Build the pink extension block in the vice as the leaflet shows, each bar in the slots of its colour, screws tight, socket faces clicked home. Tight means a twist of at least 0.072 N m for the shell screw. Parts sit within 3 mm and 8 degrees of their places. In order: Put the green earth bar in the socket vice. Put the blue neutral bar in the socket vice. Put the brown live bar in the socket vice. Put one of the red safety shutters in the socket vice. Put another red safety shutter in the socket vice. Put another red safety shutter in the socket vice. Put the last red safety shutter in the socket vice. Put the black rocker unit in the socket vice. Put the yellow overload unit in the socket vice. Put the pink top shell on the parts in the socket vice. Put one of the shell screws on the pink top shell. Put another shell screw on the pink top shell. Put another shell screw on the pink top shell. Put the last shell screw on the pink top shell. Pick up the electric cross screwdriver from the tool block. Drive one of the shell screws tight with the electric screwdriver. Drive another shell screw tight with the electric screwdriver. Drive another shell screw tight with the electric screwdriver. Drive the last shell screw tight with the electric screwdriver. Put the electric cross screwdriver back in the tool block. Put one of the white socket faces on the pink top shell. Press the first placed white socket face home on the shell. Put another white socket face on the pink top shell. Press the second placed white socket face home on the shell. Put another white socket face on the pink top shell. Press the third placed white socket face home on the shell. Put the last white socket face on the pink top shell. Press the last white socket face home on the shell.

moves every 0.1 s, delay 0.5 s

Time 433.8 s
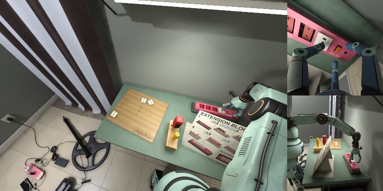C553 R673681347501600499596498471063t500461647i535519646m466520646e618585289

R439500512500492501500
R439500513500492501500
R438500513500492501500
R438500513500492501500
R438500512500492501500
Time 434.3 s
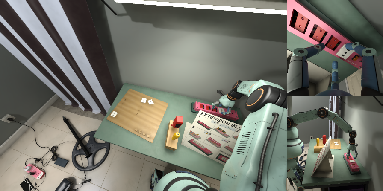C553 R651681351502600499598498481063t500461647i535519646m466520646e608572292

R438500512500491501500t500499500m499500501
R438501512500491501500
R438501513500492501500
R438500513500492500500
R439501512500492500500
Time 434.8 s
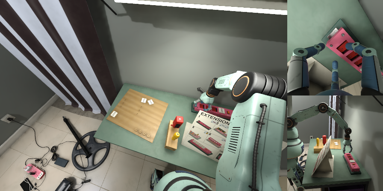C553 R617681358501600500600499496063t500461647i535519646m466520646e591562298

R439501512500492501500
R438501513500492501500
R440501513500492501500
R439501512500492501500
R438501512500492501500
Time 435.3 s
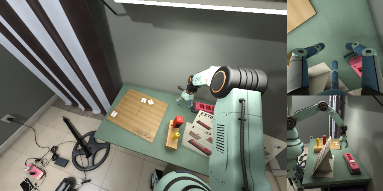C553 R583681365502600500599498512064t500460647i535519646m465520647e573559302

R440501512500492501500
R443501512501492501500
R447501511501493501500
R458502508500494500500
R468503507500495500500
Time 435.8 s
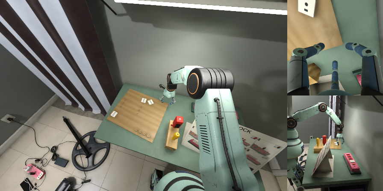C553 R550682371501600499596499527064t500460647i535519646m465520647e555562305

R482506504
R491508501
R498506500
hold
hold
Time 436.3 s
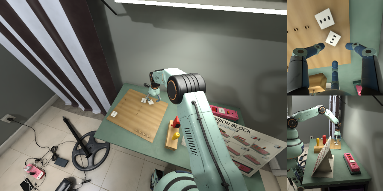C553 R523683377501600499592499540064t500460647i535519646m465520647e539570307

hold
hold
hold
hold
R500506500
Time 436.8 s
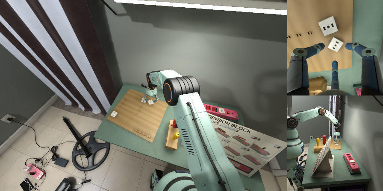C553 R519685378501600500591500541064t500460647i535519646m465520647e536573308

R501513500
R501519500
R501521501
R501518500
R500513500
R500510500
R500508500
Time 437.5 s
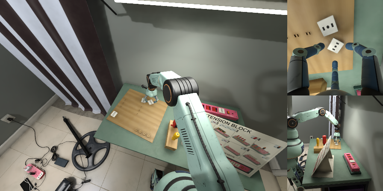C553 R519689377501600500591500541064t500460647i535519646m465520647e537575308

R500504500
hold
R500500500500499501500
Rt500505500i496498501m505497500
R500500500500500500500
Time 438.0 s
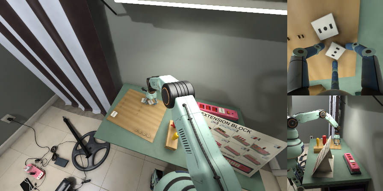C553 R520697378501600500591500541064t500460647i535519646m465520647e536582310

Rt500505500m505497500
Rt500506500i495497500m505497500
Rt500506500i494497500m505497500
Rt500506500i499500500m501500500
Rt500506500i499501499m501501499
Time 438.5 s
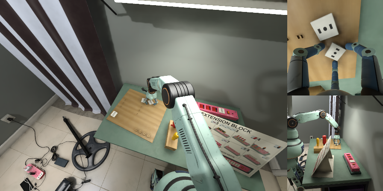C553 R520698378500600500591500541060t500462647i533519647m467519647e536582310

Rt500501500i496499499m504499499
Rt500503498i491495497m509496497
Rt500506497i486492496m513492496
Rt500509497i485492495m515492495
hold
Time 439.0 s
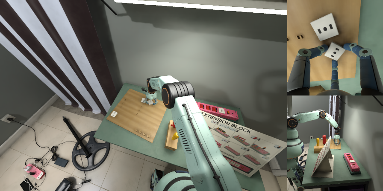C553 R519697378500600500591500541050t500470647i531517648m469516648e536582310

Rm514494496
hold
hold
R500493500
R501483499
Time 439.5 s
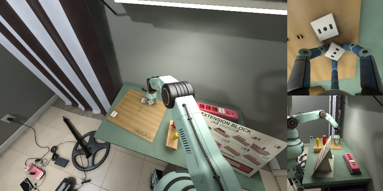C553 R519698378500600500591500541047t500472646i529516647m470515647e536582310

R506471499500501500500
R515464497500502500500
R533470494500505500500
R549481491500508500500
R558490490499509500500i485494496m515495496
R562493489499509500500
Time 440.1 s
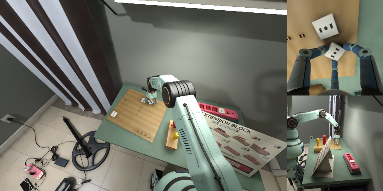C553 R520694377500600500591500541047t500472646i529516647m470515647e537579309

R561495489500510499500
R562495489500510499500
R561495488500509500500
R562495488500510500500
R561496489499510499500
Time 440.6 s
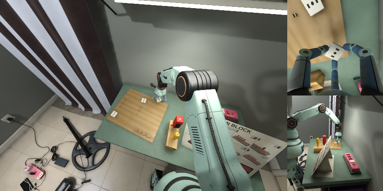C553 R540681374500600500595500531047t500472646i529516647m471515647e548564306

R561497489499509499500
R561497489500509499500i485495495
R562497489500510499500
R562498489500510500500
R562499488500510500500
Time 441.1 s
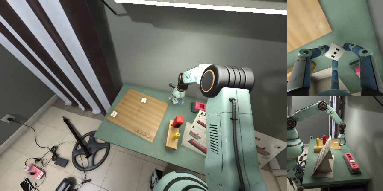C553 R573678368499600501599500513047t500473646i530516647m471516647e566558303

R562500488500509499500
R562500488500509499500
R560500489500509499500
R557500489500509499500
R550500491500508499500
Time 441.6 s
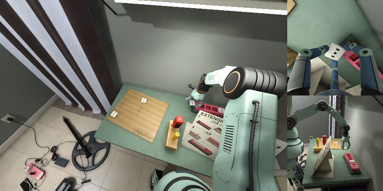C553 R606677362500600500600500495047t500473646i529516647m471516647e584558299

R539502493500506500500
R526508495500504500500
R515514497500503499500
R506514499
R501511500
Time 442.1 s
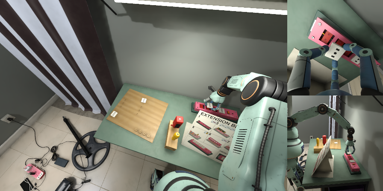C553 R639677356500600500597500478047t500473646i529517647m471516647e601565294

R500506500
hold
Ri485495495m515495495
hold
hold
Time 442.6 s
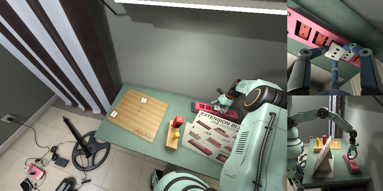C553 R652682353500600500596500471047t500473646i529517647m471516647e608574293

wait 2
R499503501
R499506501
R499507500
R500505500
hold
Rt500505498i488497497m511496497
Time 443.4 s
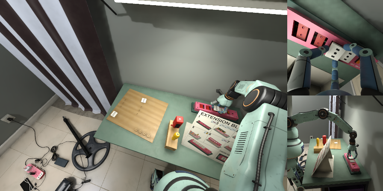C553 R652683353501600500596499471047t500473646i529517647m471516647e608574293

Rt500502499i496499499m504499499
Rt500499500i501500500m499501500
Rt500497500i503501500m497502500
Rt500495500i504502500m496502500
Rt500488500i507504500m493504500
Ri504503500m493505500
Rt500494501i500501500
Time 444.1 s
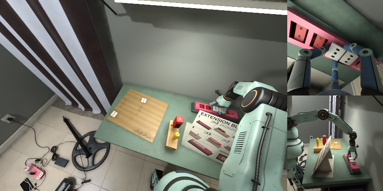C553 R652686353501600500596499471048t500473646i530517647m470517647e608576294

Rt500499500
R500497500
R500494500m501500500
R500491500m504498500
R500491500499500500500
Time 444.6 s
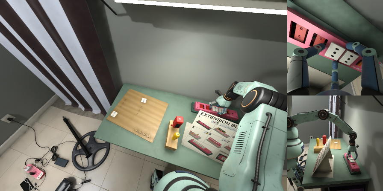C553 R652686353501600500596499471066t500461646i536521647m463521647e608576294

hold
Rm502499500
Rm501499500
hold
hold
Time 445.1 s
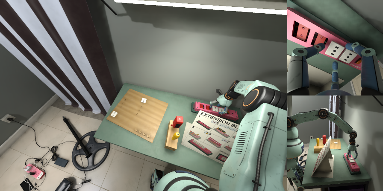C553 R652683353501600500596499471065t500461646i534520647m463522647e608575294

R505500498
R511500496
R518500494
R521501494
R516503495
R510506497
R505508499
